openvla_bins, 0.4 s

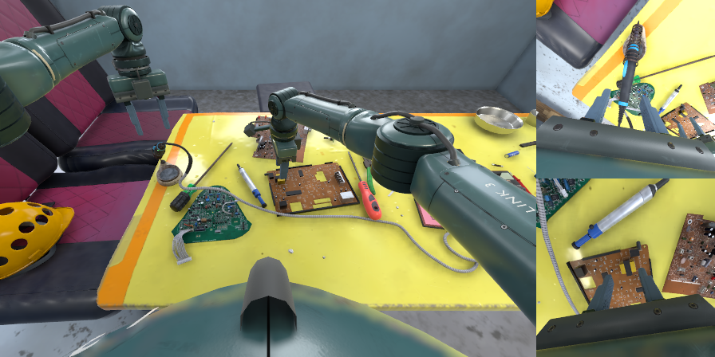R 39 -29 701, 0 67 74, -17 -73 66, 44. L -280 -126 586, 3 82 58, 84 -33 43, 52. Base. Head 0 48. Camera 1164, 0 -67 -74

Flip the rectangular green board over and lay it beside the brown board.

129 134 138 124 111 143 102 129 145 141 126 127 127 92 128 128 128 128 128
